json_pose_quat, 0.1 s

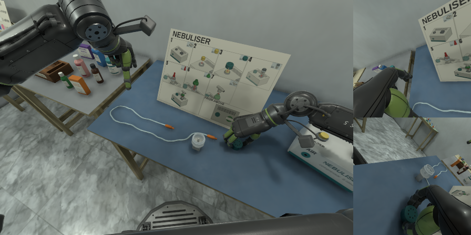R 332 -249 19, 0 0 -100, 9 100 0, 36, tips 15 21 125, 24 72 126, 6 72 125, -10 40 66, -22 39 60. L 512 108 209, 0 0 -100, -100 0 0, 96, tips 15 12 123, 23 -106 124, 6 -106 125, -10 -40 66, -21 -39 60. Base. Camera 97 -8 491, 62 -5 -78, -8 -100 0
{"right": {"position": [0.332, -0.249, 0.019], "rotation": [0.002, 0.043, 0.999, 0.000], "gripper": 0.036, "thumb": [0.015, 0.021, 0.125], "index": [0.024, 0.072, 0.126], "middle": [0.006, 0.072, 0.125], "ring": [-0.010, 0.040, 0.066], "little": [-0.022, 0.039, 0.060]}, "left": {"position": [0.512, 0.108, 0.209], "rotation": [0.000, 0.707, -0.707, -0.001], "gripper": 0.096, "thumb": [0.015, 0.012, 0.123], "index": [0.023, -0.106, 0.124], "middle": [0.006, -0.106, 0.125], "ring": [-0.010, -0.040, 0.066], "little": [-0.021, -0.039, 0.060]}, "base": [0.000, 0.000, 0.000]}

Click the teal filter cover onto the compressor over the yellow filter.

{"right": {"gripper": 0.019, "thumb": [0.016, 0.026, 0.124], "index": [0.023, 0.068, 0.125], "middle": [0.006, 0.069, 0.125]}}
